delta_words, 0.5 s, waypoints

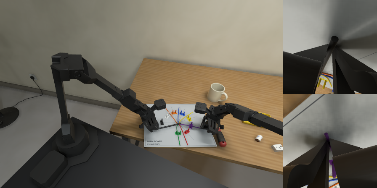R 312 684 463, -31 94 17, -34 6 -94, 3. L 83 683 462, 55 83 0, -24 16 96, 7. Camera 1511, 0 69 72, 100 0 0

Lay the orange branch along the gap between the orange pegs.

R right 1 up 1 near 1 open 15 L left 1 tipaway 0 close 7
